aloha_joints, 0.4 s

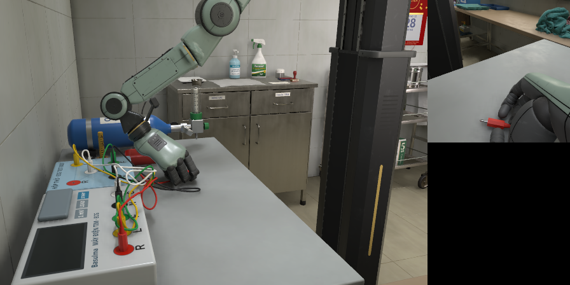R joints -4 29 27 14 -96 -117, 408 40 -2, -33 -35 -88, -61 78 -8, 9, tips 22 36 129, 24 76 130, 8 52 90, -14 48 79. Torso joints 841. Base. Camera 474 999 385, -15 -95 -29, -99 15 0
[-0.066, 0.511, 0.473, 0.240, -1.672, -2.046, 0.08, 0.022, 0.036, 0.129, 0.024, 0.076, 0.130, 0.008, 0.052, 0.090, -0.014, 0.048, 0.079, 0.841, 0.000, 0.000, 0.000]

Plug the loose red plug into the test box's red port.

[-0.065, 0.514, 0.464, 0.237, -1.661, -2.045, 0.02, 0.022, 0.040, 0.129, 0.024, 0.071, 0.131, 0.008, 0.053, 0.089, -0.014, 0.049, 0.079, 0.841, 0.000, 0.000, 0.000]
